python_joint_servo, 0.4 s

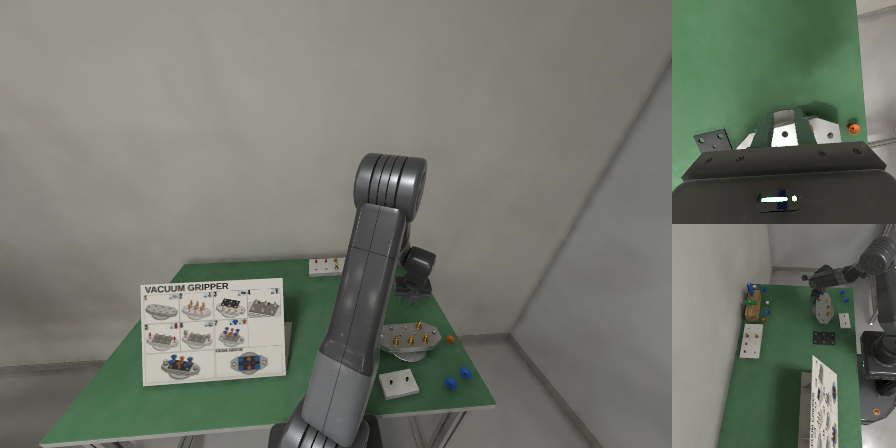R joints 32 40 94 8 35 -28, 463 -306 966, 21 -4 -98, -17 -99 0, 28. Torso joints 533. Base. Camera -78 -9 1601, 87 -7 -49, -8 -100 0
arm.servo_j([0.556, 0.695, 1.636, 0.139, 0.610, -0.496])
arm.gripper.move(0.028)
torso.move(0.533)
base.move(0.000, 0.000, 0.000)

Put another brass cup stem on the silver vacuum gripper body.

arm.servo_j([0.364, 0.770, 1.505, 0.046, 0.706, -0.230])
